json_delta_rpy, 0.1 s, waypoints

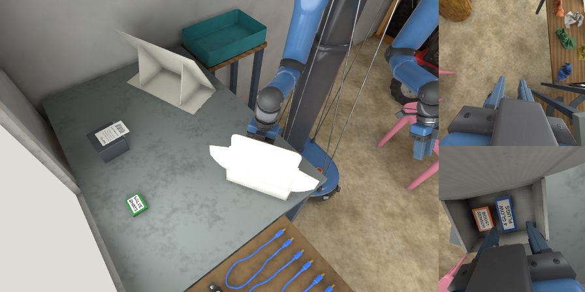R 388 -373 969, 13 -6 -99, -42 -91 0, 59. L 426 201 973, 45 18 -88, 36 -93 -1, 30. Base. Camera 906 -526 1720, -58 2 -81, 3 100 0

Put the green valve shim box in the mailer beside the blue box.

{"right": {"position": {"x": -9.3, "y": -111.5, "z": 87.8}, "rotation": {"roll": -1.9, "pitch": -11.4, "yaw": -5.1}, "grip": 0.79}, "left": {"position": {"x": -0.2, "y": -1.1, "z": 0.2}, "rotation": {"roll": 0.2, "pitch": 0.1, "yaw": 0.3}}, "base": {"forward": 0.0, "left": -0.1, "turn_left": 0.0}}
